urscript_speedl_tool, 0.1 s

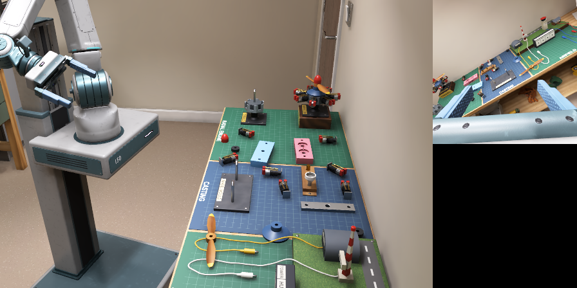R -363 388 1061, 90 38 -22, -37 36 -86, 110. Base. Camera 1530, -1 47 89, 100 1 0

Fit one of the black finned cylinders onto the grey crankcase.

speedl(in_tool([0.000, 0.000, 0.000, 0.00, 0.00, 0.00]), a=5)
rq_move(0)
set_base([0.020, 0.000, 0.01])
